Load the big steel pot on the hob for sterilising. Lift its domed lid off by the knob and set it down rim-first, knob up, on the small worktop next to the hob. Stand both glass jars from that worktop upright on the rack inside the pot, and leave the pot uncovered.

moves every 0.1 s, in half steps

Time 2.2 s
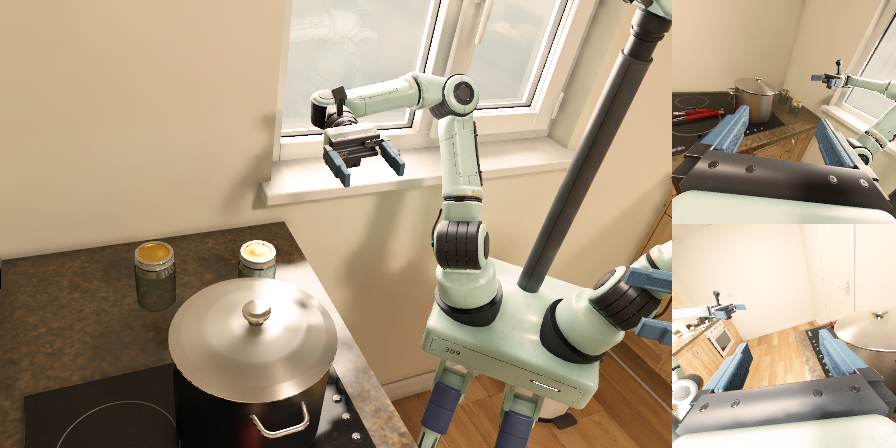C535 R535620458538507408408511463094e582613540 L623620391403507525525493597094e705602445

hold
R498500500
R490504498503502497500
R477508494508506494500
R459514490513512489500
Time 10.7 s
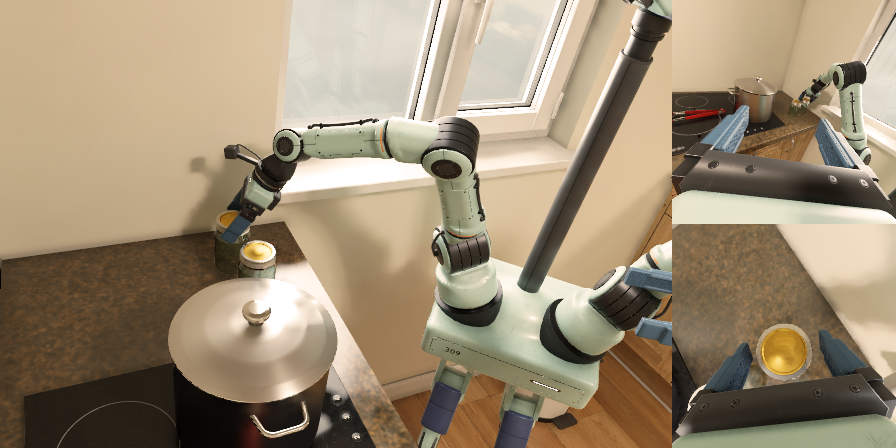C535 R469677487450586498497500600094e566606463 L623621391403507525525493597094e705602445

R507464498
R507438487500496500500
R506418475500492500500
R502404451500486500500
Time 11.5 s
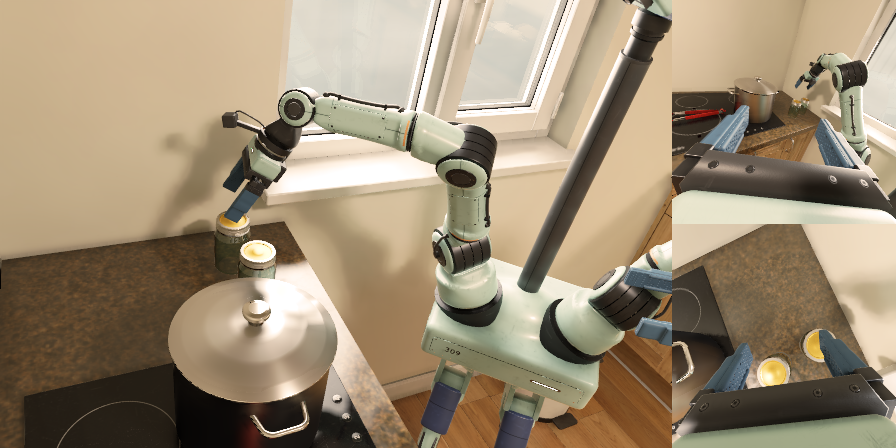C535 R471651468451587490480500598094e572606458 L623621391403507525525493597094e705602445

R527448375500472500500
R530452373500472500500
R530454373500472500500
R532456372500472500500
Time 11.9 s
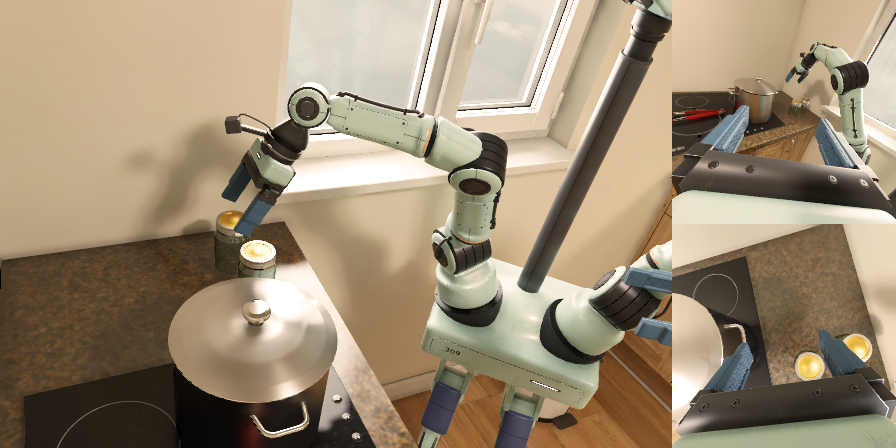C535 R477642445454587482463500593094e577607454 L623621391403507525525493597094e705602445

R533456374500472500500
R538458373498472501500
R540458374498472501500
R542460374497472503500
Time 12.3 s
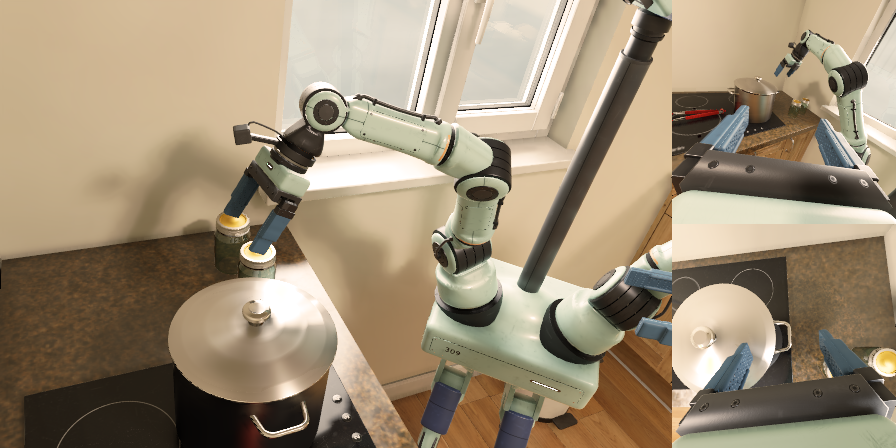C535 R483635426456586475450500587094e578608451 L623621391403507525525493597094e705602445

R542460374497474503500
R541464378497474503500
R539468386497476503500
R534476403497478503500
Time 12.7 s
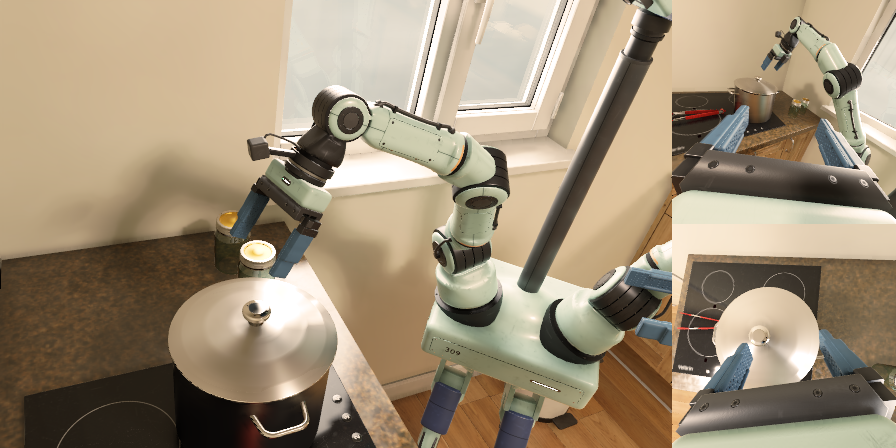C535 R490629404459585467437499578094e577610448 L623621391403507525525493597094e705602445

R528482422498482501500
R518496445498488501500
R507506465
R502510482
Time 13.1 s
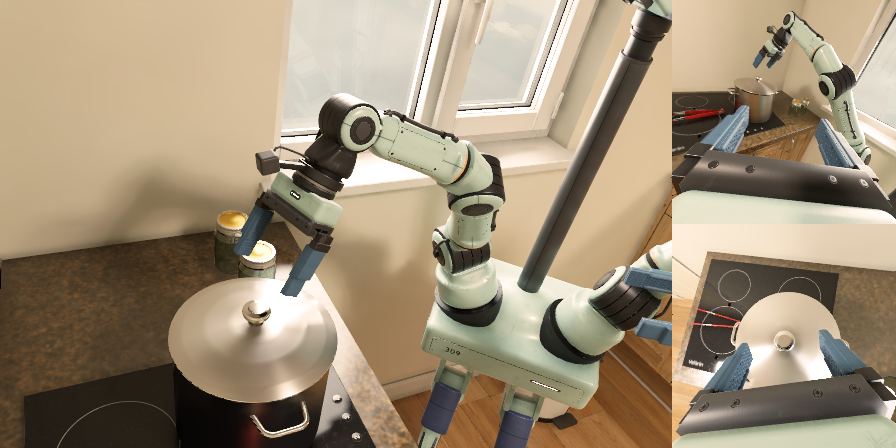C535 R494628392461584463431499572094e575613446 L623621391403507525525493597094e705602445

R500506494498498500500
hold
hold
R500500500
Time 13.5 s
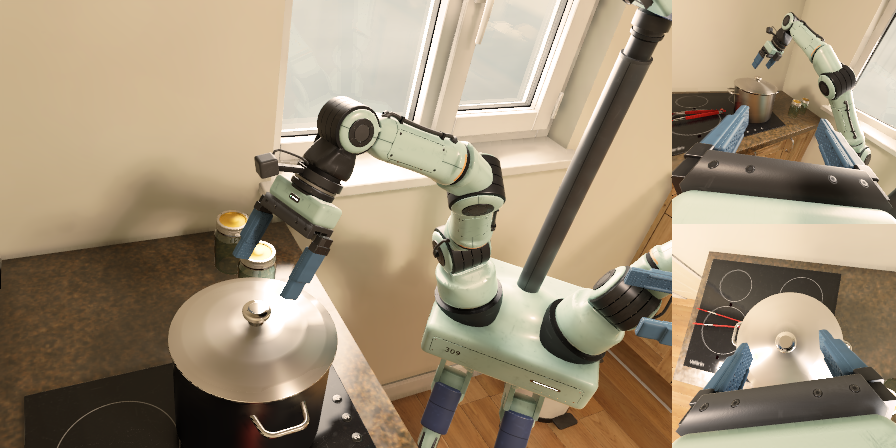C535 R494628392462584462430500571094e575613445 L623620391403507525525493597094e705602445

R500502500500500500497
R499512498
R495524495500500500490
R494542492
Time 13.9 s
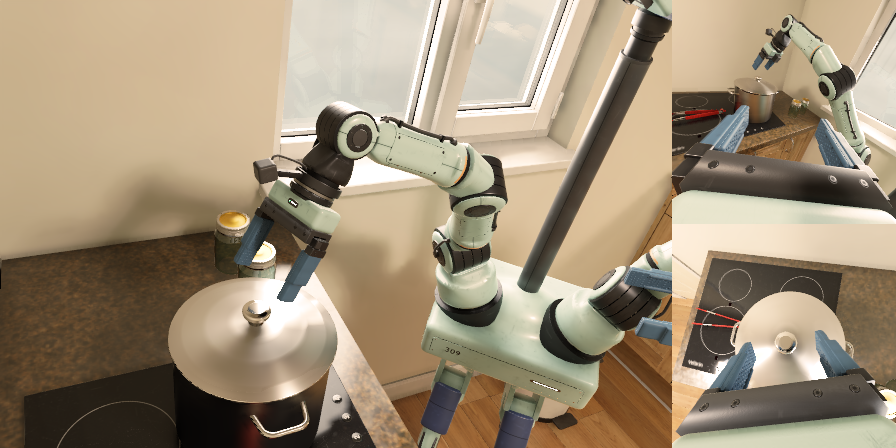C535 R493630392462584462430500571084e576613445 L623621391403507525525493597094e705602445

R490552489500500500496
R492552490
R492546492
R495538495
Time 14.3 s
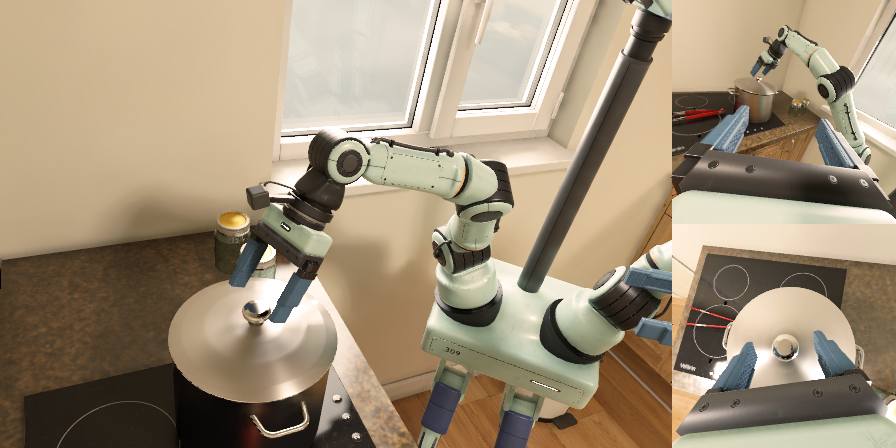C535 R492640390462584462430500571080e578614443 L623621391403507525525493597094e705602445

R495534495
R495528495
R495524495
R496516499
